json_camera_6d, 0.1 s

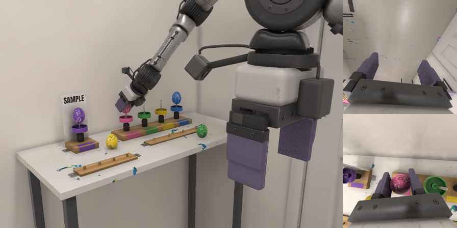R -185 -33 1213, -58 58 57, 57 -21 80, 42. L 113 50 344, -1 97 25, 73 -16 66, 94. Base. Camera 396, 0 -97 -25
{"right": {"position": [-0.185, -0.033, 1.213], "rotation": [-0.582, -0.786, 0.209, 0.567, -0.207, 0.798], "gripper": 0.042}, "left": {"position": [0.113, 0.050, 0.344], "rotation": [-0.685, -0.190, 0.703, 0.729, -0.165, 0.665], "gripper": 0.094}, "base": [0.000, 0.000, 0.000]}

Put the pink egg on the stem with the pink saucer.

{"right": {"position": [-0.185, -0.030, 1.214], "rotation": [-0.581, -0.786, 0.209, 0.566, -0.206, 0.798], "gripper": 0.055}, "left": {"position": [0.113, 0.050, 0.345], "rotation": [-0.685, -0.190, 0.703, 0.729, -0.165, 0.665], "gripper": 0.094}, "base": [0.000, 0.000, 0.000]}
